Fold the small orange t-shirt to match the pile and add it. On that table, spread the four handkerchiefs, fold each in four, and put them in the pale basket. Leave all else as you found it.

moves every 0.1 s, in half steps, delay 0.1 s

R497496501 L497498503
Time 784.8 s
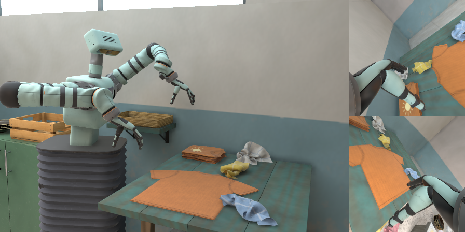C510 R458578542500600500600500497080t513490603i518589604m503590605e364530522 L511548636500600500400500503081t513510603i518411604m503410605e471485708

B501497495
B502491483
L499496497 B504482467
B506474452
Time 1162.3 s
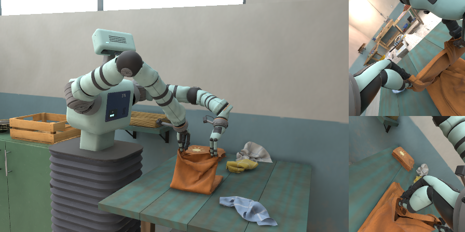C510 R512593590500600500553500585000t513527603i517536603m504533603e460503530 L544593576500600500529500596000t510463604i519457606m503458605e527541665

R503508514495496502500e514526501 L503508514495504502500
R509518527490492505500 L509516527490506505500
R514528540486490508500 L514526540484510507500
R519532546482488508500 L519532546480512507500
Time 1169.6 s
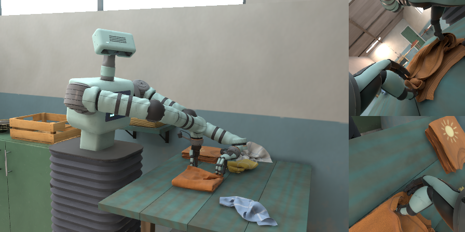C510 R525623619486582445520557580037t513514605i518564605m503565606e479549577 L555623601473587459549549572037t513485604i518436605m503436605e518570659

R501494509503502499500 L496490511509496493500
R505490515504504500500 L496488516514494491500
R504486517505506498500 L497486514516492491500
R501484509508506497500 L496484511516490491500
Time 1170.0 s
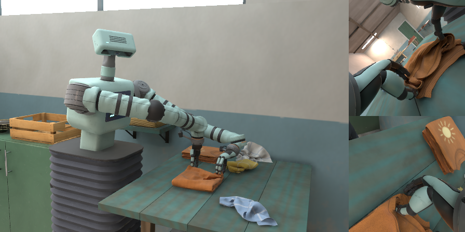C510 R526622622485583447522555580037t513514605i518564605m503565606e479549579 L556622604479592467548539578037t513485604i518436605m503436605e517577672

R500476500510508497500 L493478506517488489500
R500466496510508495500 L492472503519488490500
R497458492510508495500 L492466503519488490500
R496450488510508495500 L490460503519488490500
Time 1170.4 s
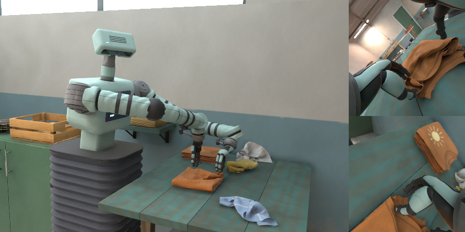C510 R526617623485587454528549583037t513514605i518564605m503565606e480546572 L555618606489597479543523587037t513485604i518436605m503436605e518576682

R496450488510508497500 L490460503516490493500
R494458487509506499500 L491466501513492494500
R495472492504504500500 L494478500508494497500
R496486494 L496490500
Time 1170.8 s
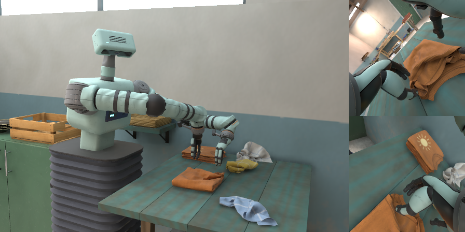C510 R526608621485591460533542584037t513514605i518564605m503565606e480541564 L554611607496599490538511592037t513485604i518436605m503436605e520573686

hold
hold
hold
hold
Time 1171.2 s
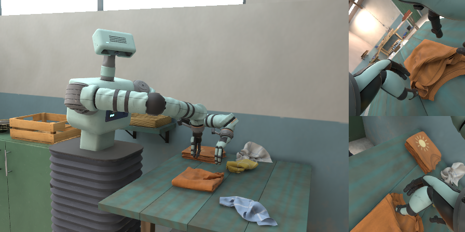C510 R526607620484590460534543584037t513514605i518564605m503565606e480541564 L554611607496599490537511592037t513485604i518436605m503436605e520573686

hold
L499496497
hold
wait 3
Re501474509
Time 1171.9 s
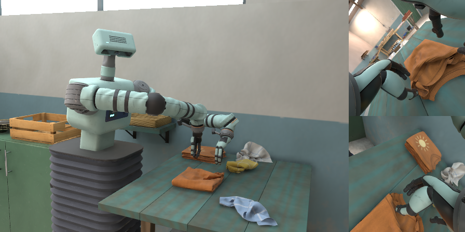C510 R526607620484590460534543584037t513514605i518564605m503565606e480541564 L554610606496599490537511592037t513485604i518436605m503436605e520573686

Re502452518
R497496501e501450526
Re498454527
Re497460529
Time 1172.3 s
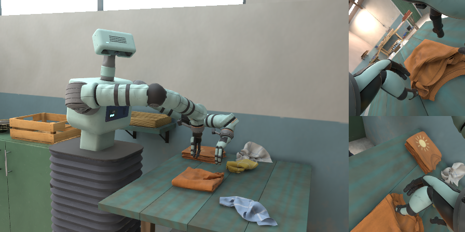C510 R526607621484590460534543584037t513514605i518564605m503565606e480529569 L554611607496599490537511592037t513485604i518436605m503436605e520573686

Re494460532
hold
R496496499
L496498499
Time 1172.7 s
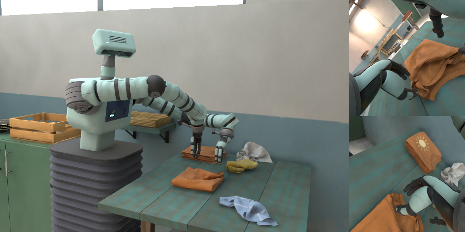C510 R526607621484590460534543584037t513514605i518564605m503565606e480524573 L554610607496599490537511592037t513485604i518436605m503436605e520573686

hold
hold
hold
Le512470507
Le523444513
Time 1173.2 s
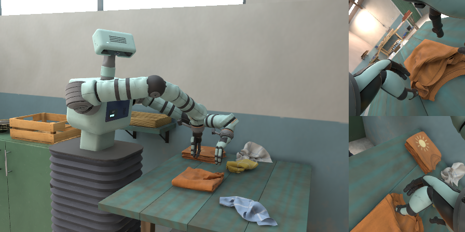C510 R526607621484590460534543584037t513514605i518564605m503565606e480524573 L554611606496599490537511592037t513485604i518436605m503436605e521570687

Le522438511
Le520440504
L498494499e518442498
Le516444493
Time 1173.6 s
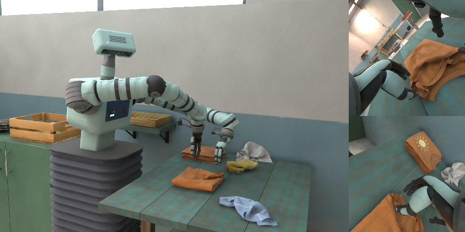C510 R526607621484590460534543584037t513514605i518564605m503565606e480524573 L554611606496599490537510592037t513485604i518436605m503436605e525556689

Le513446488
Le510448485
Le508450480
Le506460479
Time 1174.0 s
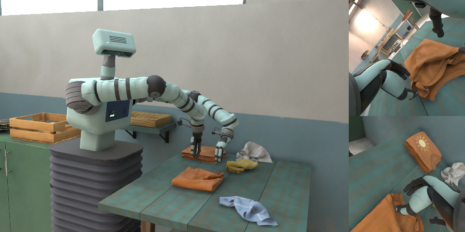C510 R526607621484590460534543584037t513514605i518564605m503565606e480524573 L554611606496599490537511592037t513485604i518436605m503436605e528544687

hold
hold
hold
hold
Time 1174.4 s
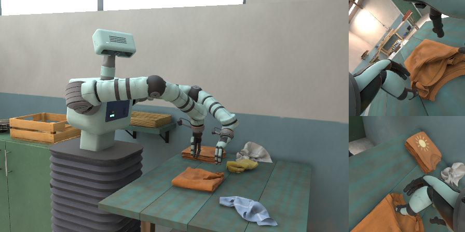C510 R526607621484590460534543584037t513514605i518564605m503565606e480524573 L554611606496599490537511592037t513485604i518436605m503436605e528541685

Re500500506
Re497490514
Re498492516
R496496494503502497500t500495500i500505500m500505500e497488501 L497496501501498498500
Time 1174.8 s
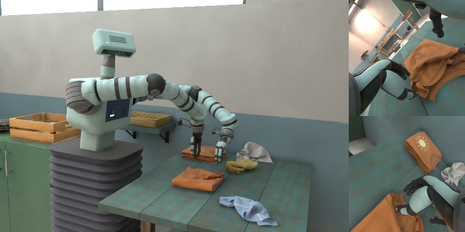C510 R526607621484590460534543584037t513514605i518564605m503565606e479522575 L554611606496599490537511592037t513485604i518436605m503436605e528541685

R494492483508504495500t500490500i500510500m500510500e499486476 L499492504501494498500
R490488466514506492500t500485500i500515500m500515500e496480449 L500488506503490499500e499500513
R487482452519510490500t500483500i500517500m500517500e491470430 L503484510503484499500e496496522
R484482447523512490500t500484498i500513499m500515499e486472421 L499484513503482499500e497498525
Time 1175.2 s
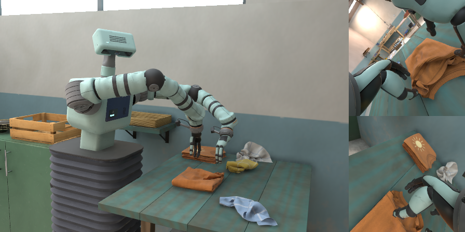C510 R525605614488595470540532586068t513499605i518581606m503580606e478515565 L555609608497600491530509595037t513485604i518436605m503436605e527540689

R486482447524512488500t500490498i500508498e483480418 L499482514504482500500e494496526
R487486450524514488500 L499484514504480500500e496496522
R490488453526514489500 L501484515503480499500e496490520
R491492456524514488500 L501484515503480499500
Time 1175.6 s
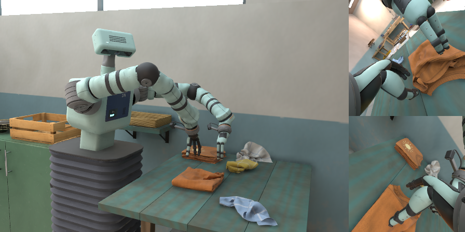C510 R523603604495599490551511585080t513490603i518585605m503589605e473512547 L556606612499600494515506599037t513485604i518436605m503436605e526537695

R494494461520516488500 L499486513503480499500
R496496466515520489500 L497486514502478501500
R498498467510524491500 L495486519502474501500
R500500466507526492500 L491486522504472501500
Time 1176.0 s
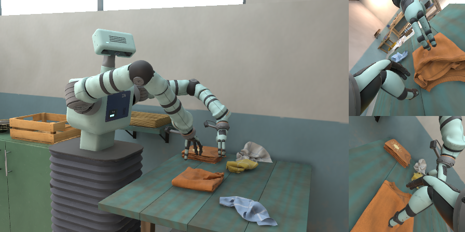C510 R523602596503600503564496576080t512489603i518585605m503589605e469508541 L556604615500600495497505600037t513485604i518436605m503436605e525531699

R502502467507528492500e498482512 L489486522504472500500
R502502467505528491500e498486510 L488486521503472499500
R504502467505528491500e499490508 L484488519502472501500
R505502472505530491500e501500503 L483488521504470501500
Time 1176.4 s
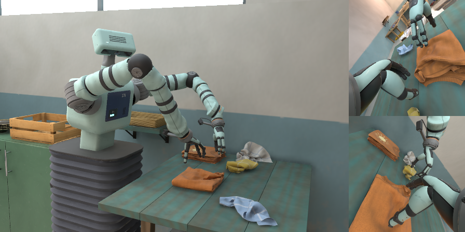C510 R524603589511599507579488560080t512489603i518585605m503589605e468504544 L554601620501600497475503597037t513485604i518436605m503436605e522519701

R505502476505530493500e501502503 L481488521504470501500e489442483
R504502478505528493500e503504503 L479490520504472501500e491468496
R501504486507528492500e504510500 L478494517504472501500e493498517
R503502493505530493500e507510505 L482492514502472501500e496516526
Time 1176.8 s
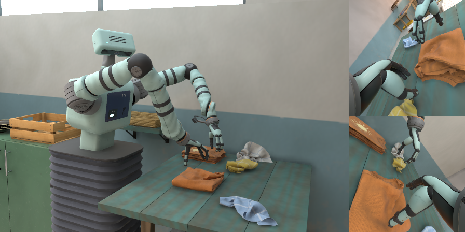C510 R526604584518598508589481540080t512489603i518585605m503589605e468504544 L550600625500600500454500589037t513485604i518436605m503436605e520512701

R503502497502530501500e509504516 L484494513500472500500
R503504499500528506500 L484494513500474500500
R503504499499528508500e510498530 L483494511500476500500
R503502499499530508500 L483494511500476500500
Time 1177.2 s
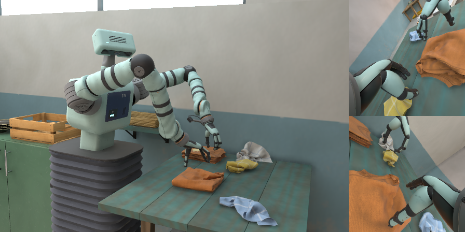C510 R527606584516599505597484519080t512489603i518585605m503589605e470504549 L547599628500600500437500578037t513485604i518436605m503436605e519515707

R502504501500530506500e511504528 L483494511500476500500
R501504503500528506500 L483496511500476500500
R503506503501528509500e510504534 L482496508500476500500
R504506506501528509500e510508530 L481496510500476500500
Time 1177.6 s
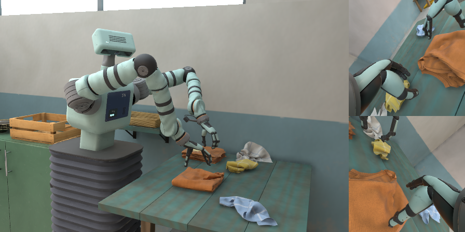C510 R528608584510599502599490497080t512489603i518585605m503589605e472504556 L544598630500600500424501564037t513485604i518436605m503436605e518516709

R503506508499530508500e510510530 L481496510502476501500
R503506508499530508500e510510534 L482496508502476501500
R505506510501528509500e510512530 L482496508501476498500
R504506512499526508500e509516521 L483496506501478498500
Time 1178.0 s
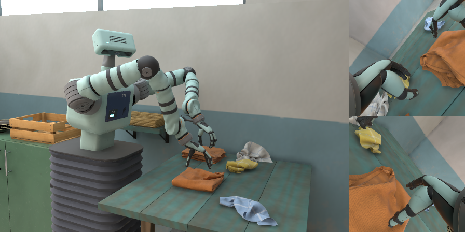C510 R530610586504600501597497474080t512489603i518585605m503589605e474506562 L540598633501600500413501549037t513485604i518436605m503436605e518516709

R503506510500520506500e508516514 L486496503500482500500
R502502507500512504500e505512508 L490498503500490500500
R499498502500506500500 L494498500502496501500
hold
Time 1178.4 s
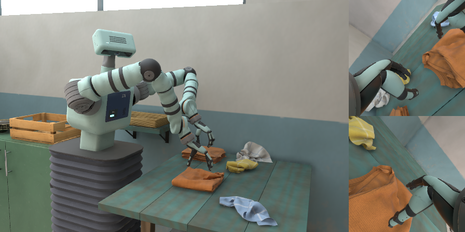C510 R530611588500600501593500464080t512489603i518585605m503589605e475508564 L538598633500600500409500541037t513485604i518436605m503436605e519517707

hold
L497496501
hold
L498496499
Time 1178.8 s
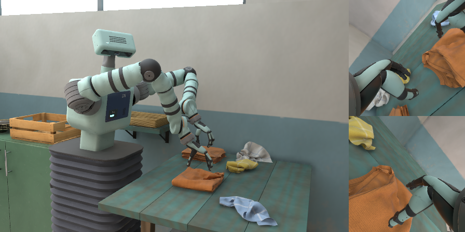C510 R530611588501600501593500464080t512489603i518585605m503589605e475508564 L538598634500600500409500541037t513485604i518436605m503436605e519517708

hold
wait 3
R497504501
R497514501e508524490
R497524501e509538476
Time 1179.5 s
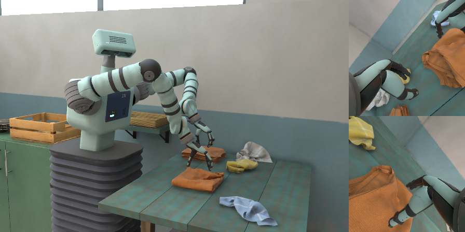C510 R530612588501600501593500464080t512489603i518585605m503589605e476510564 L538598634500600500409500541037t513485604i518436605m503436605e519516707

R496530500e510546469
R496530500e508546473
R497524501e507544477
R497522501e504540478
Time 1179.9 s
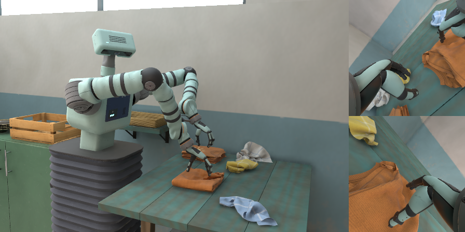C510 R530619588500600501593500464080t512489603i518585605m503589605e478519558 L539598633500600500409500541037t513485604i518436605m503436605e519516707

R496520500e504536484
R498516499
R498514499
R496512499
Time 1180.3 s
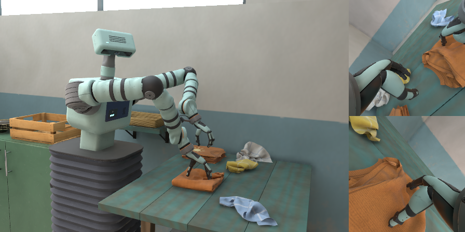C510 R530624589501600501593500464080t512489603i518585605m503589605e478525556 L538598633500600500409500541037t513485604i518436605m503436605e519516707

R496510499500500500500
R498508499
R498506499
R496504499i500504498
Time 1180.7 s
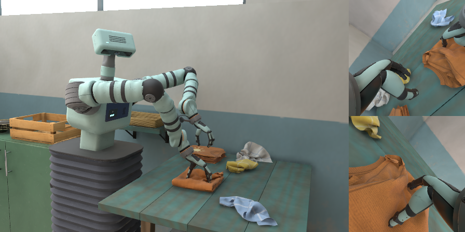C510 R530626589500600501593500464080t512489603i518585605m503589605e479527556 L538598633500600500409500541037t513485604i518436605m503436605e519516707

Ri500505498
R498502499t501501500i500505498m501500501
Ri500506498
hold
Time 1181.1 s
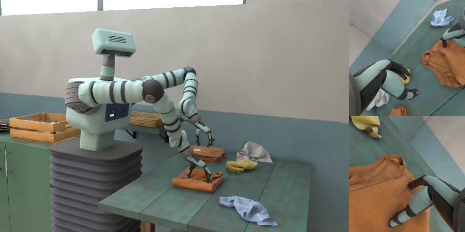C510 R530626589501600500593500464080t513489603i518587605m503590605e479527556 L538598633500600500409500541037t513485604i518436605m503436605e519516707

Ri500505498
hold
Rt500502500i500499500
R498502499500494500500
R498502499500490500500i500499500
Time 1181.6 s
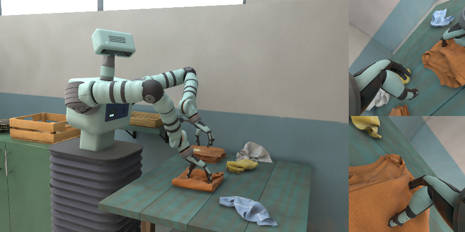C510 R530627589501600500594500465080t513489603i518589604m503590605e478527556 L538598633500600500409500541037t513485604i518436605m503436605e519516707

R498502499500486500500t501502501
R500502500500480500500t500503500
R500502500502478501500t499504501i501503499
R500500500502478501500t499505501i501504499m501500500
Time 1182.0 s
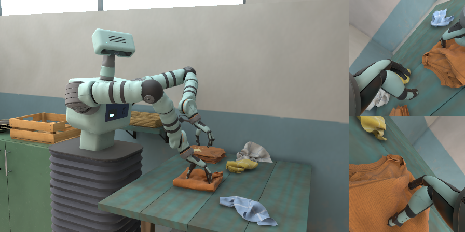C510 R530627589501600500597499476080t515490603i517587605m503590605e478528553 L538598634500600500409500541037t513485604i518436605m503436605e519516707

R500502500500478500500t499506502
R499502502500478500500i500503499
R497500501500478500500t498504500e498500493
R498502499500478500500i499500500
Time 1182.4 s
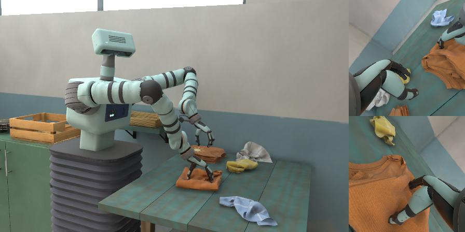C510 R531626589501600500600499492080t515493604i518591604m503590605e477527551 L538598633500600500409500541037t513485604i518436605m503436605e519516707

R500502500500480500500t497502500i500499501
R500502500502480501500t497501500
R498502499502478501500m501499500
R498500499500478500500
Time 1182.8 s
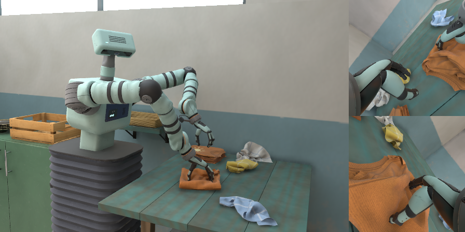C510 R531627589500600501600500508080t514493603i518590604m503590605e477527549 L538598633500600500409500541037t513485604i518436605m503436605e519516707

R500502500500482500500i500499501
R500502500500488500500m501499501
Rt498501500
hold
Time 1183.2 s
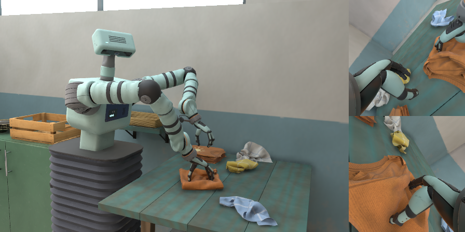C510 R532626590500600500598500518080t513493603i518588604m504589605e476527548 L538598633500600500409500541037t513485604i518436605m503436605e519516707

hold
Rt498501500
hold
Ri500502499
Rm501500500
hold
Ri500503499
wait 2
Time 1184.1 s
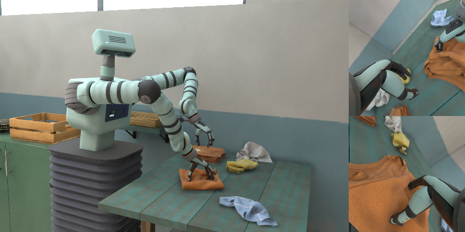C510 R532626590500600500598500518080t513493603i518588604m504589605e476527548 L538598633500600500409500541037t513485604i518436605m503436605e519516707

Ri501502499
Rt499501500
hold
Ri500502499
hold
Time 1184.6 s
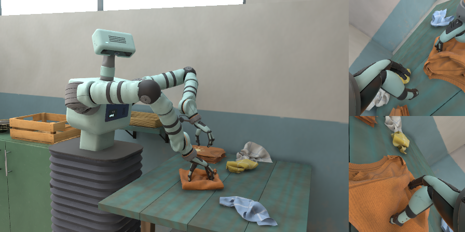C510 R532626589500600500598500518080t513494603i518588605m504590605e476527548 L538598633500600500409500541037t513485604i518436605m503436605e519516707

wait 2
Ri500503499
hold
Ri500503499
Rm500500499
Ri500499500
hold
Rm500500501
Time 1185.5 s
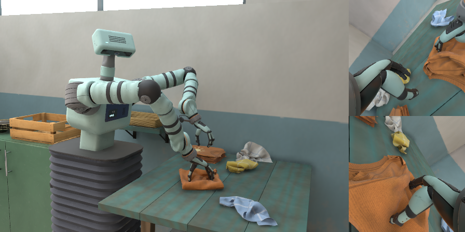C510 R532627590500600500598500518080t513494603i518590604m503590604e476527548 L538598633500600500409500541037t513485604i518436605m503436605e519516707

Rt500501500i500499501
hold
hold
hold
R498502499500494500500i500498500
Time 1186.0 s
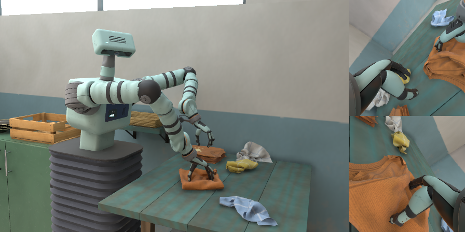C510 R532627590500600500598500519080t513494603i518590604m503590605e476527548 L538598633500600500409500541037t513485604i518436605m503436605e519516707

R498502499500488500500
R499500502500482500500i500499500
R499500502502478501500
R500502500502476501500
